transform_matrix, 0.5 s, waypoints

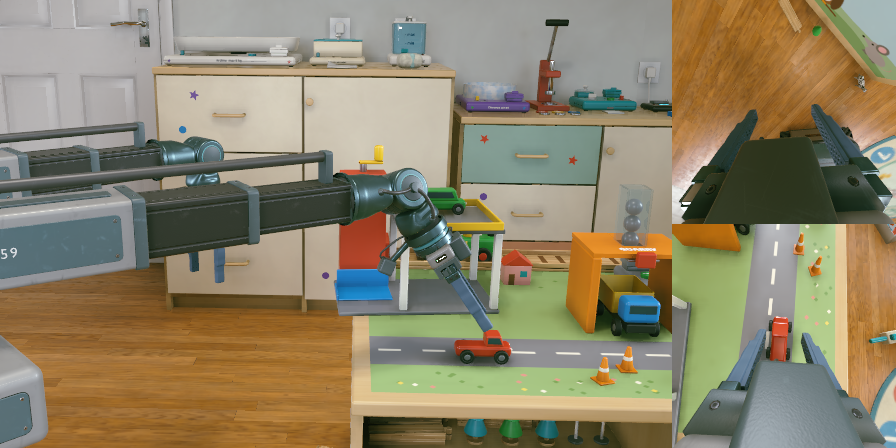R 790 -403 577, 40 -40 -83, -71 -70 0, 52. L 654 167 536, 0 0 -100, 0 -100 0, 80. Camera -105 -1014 1012, 66 70 -26, 73 -69 1
right matrix: 0.582 -0.711 0.396 0.790 -0.587 -0.704 -0.401 -0.403 0.563 0.001 -0.826 0.577; gripper: 0.052
left matrix: 1.000 0.000 -0.002 0.654 0.000 -1.000 0.000 0.167 -0.002 0.000 -1.000 0.536; gripper: 0.080

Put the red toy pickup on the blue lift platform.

right matrix: 0.586 -0.708 0.394 0.797 -0.587 -0.706 -0.396 -0.401 0.559 0.001 -0.829 0.578
left matrix: 1.000 0.000 -0.001 0.654 0.000 -1.000 0.000 0.167 -0.001 0.000 -1.000 0.536
